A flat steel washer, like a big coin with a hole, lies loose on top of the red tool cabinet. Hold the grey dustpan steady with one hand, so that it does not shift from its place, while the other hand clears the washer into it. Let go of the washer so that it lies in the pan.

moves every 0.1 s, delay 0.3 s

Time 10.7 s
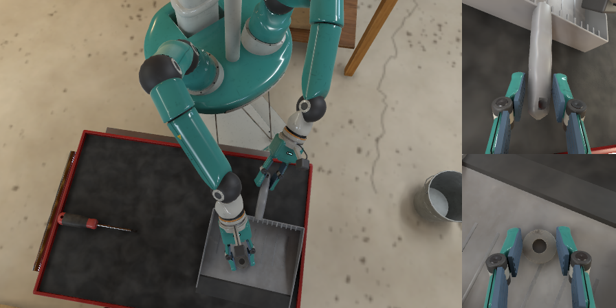C571 R504745264517572433403500476036e459676359 L521738314455562435413452514028e556677419

hold
hold
hold
R499493501
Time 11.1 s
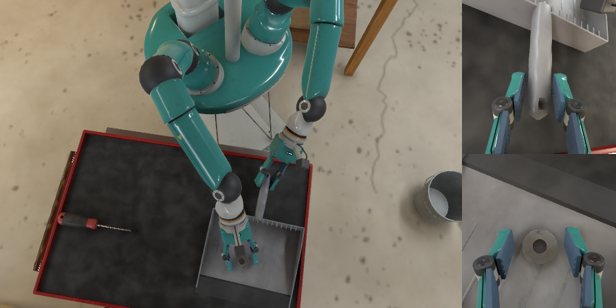C571 R505745263517572433403500476053e459677359 L521738314455562435413453514028e556677419

R499484502
R499472505
R498462508
R496456513
R496453517
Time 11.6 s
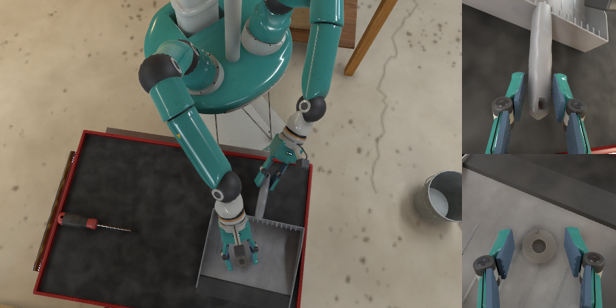C571 R504739264517572433403500476053e458675361 L521738314455562435413453514028e556677419

R495453519
R495456520
R496463518
R496473513
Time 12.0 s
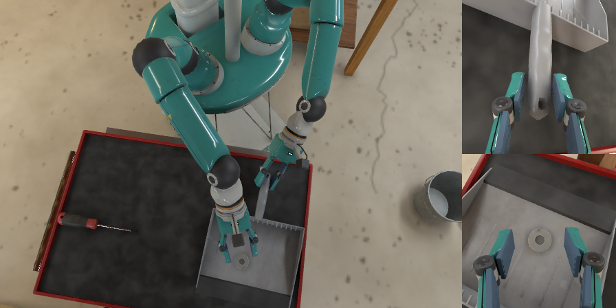C571 R503723270517572433403500476053e454669370 L521738314455562435413453514028e556677419

R498484508
R499493503
R500497501
hold
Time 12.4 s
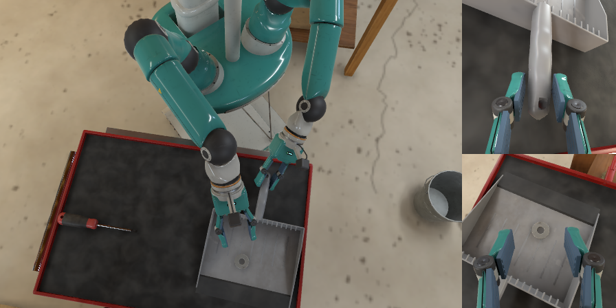C571 R501709276517572433403500476053e452666376 L521738314455562435413453514028e556677419

hold
L500498500500500501529
hold
hold
hold
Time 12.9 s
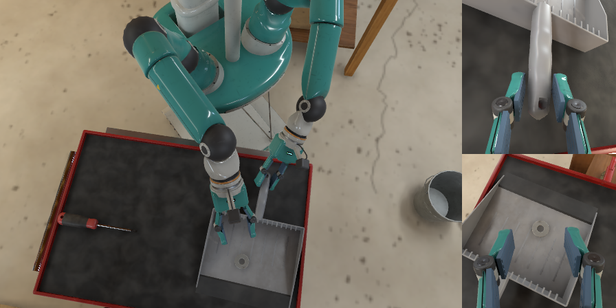C571 R501708277517572433403500476053e452666376 L521738314455562435413453514028e556677419

hold
hold
L502495503
L506488508
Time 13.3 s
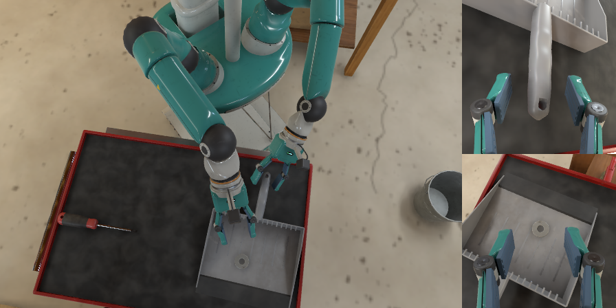C571 R501708277517572433403500476053e452666376 L521738314455562435414452514058e556677419

L512479514
L516471519
L518465522
L518460523
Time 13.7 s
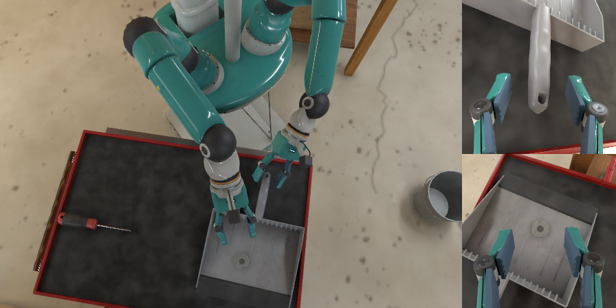C571 R501708277517572433403500476053e452666376 L524733317455562435414452514058e558674423

L517459523
L516460521
L513466517
L509475513
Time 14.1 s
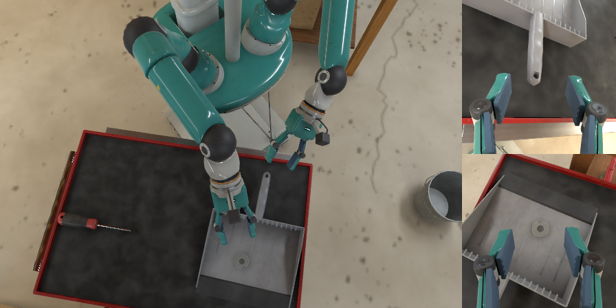C571 R501708277517572433403500476053e452666376 L531718327455561435414452514058e561668435

L505484508
hold
hold
hold
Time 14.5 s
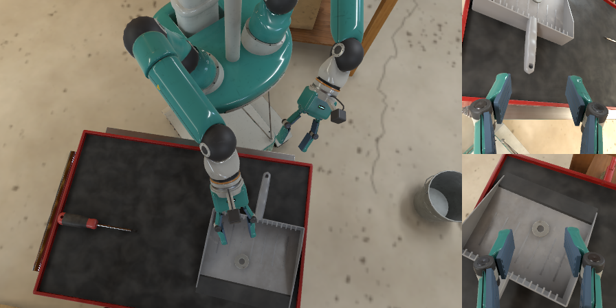C571 R501708277517572433403500476053e452666376 L536706333455562435414452514057e562665442

hold
hold
hold
hold
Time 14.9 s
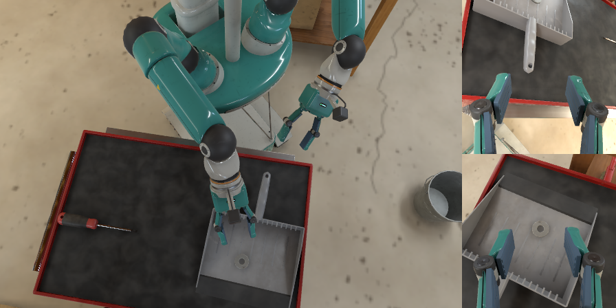C571 R501708277517572433403500476053e452666376 L536706333455562435414452514058e562665442

hold
hold
hold
hold
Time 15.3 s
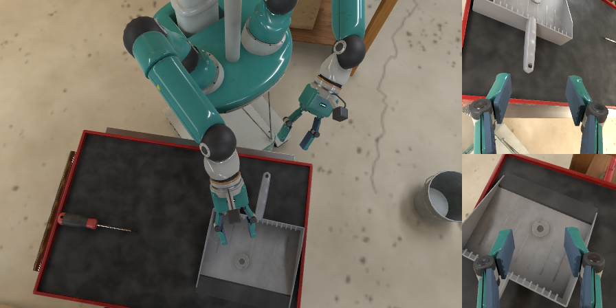C571 R501708277517572433403500476053e452666376 L536707333455562435414452514058e562665442

hold
hold
hold
hold
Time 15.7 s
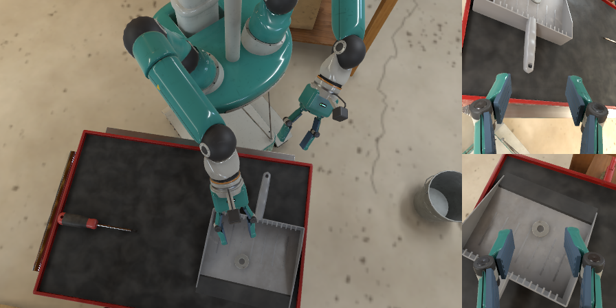C571 R501708277517572433403500476053e452666376 L536707333455562435414452514058e562665442

done
